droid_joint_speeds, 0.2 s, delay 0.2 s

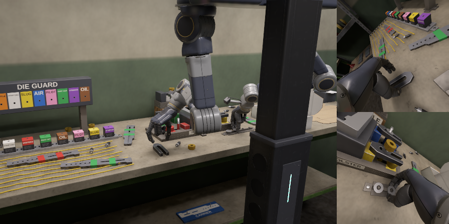R joints 89 43 -139 104 -11 -61 84, 370 -232 21, 0 0 -100, 94 -34 0, 23, tips 16 29 124, 23 67 125, 6 67 125, -10 40 63, -21 39 56. L joints 25 -9 -45 101 -43 -102 99, 328 215 58, 0 0 -100, -9 -100 0, 52, tips 15 -13 124, 24 -80 125, 6 -80 125, -10 -40 66, -21 -39 59. Torso joints 747. Base. Camera -778 743 518, 86 -44 -27, -46 -89 1

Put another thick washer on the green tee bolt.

[-0.04, 0.18, 0.32, 0.58, 0.36, -0.44, -0.30, 0.92, 0.000, 0.000, 0.000, 0.000, 0.000, 0.000, 0.000, 0.000, 0.000, 0.000, 0.002, -0.009, -0.001, 0.001, -0.006, 0.00, 0.00, 0.00, 0.00, 0.00, 0.00, 0.00, 0.45, 0.000, 0.000, 0.000, 0.000, 0.000, 0.000, 0.000, 0.000, 0.000, 0.000, 0.000, 0.000, 0.000, 0.000, 0.000, 0.000, 0.000, 0.000, 0.00]
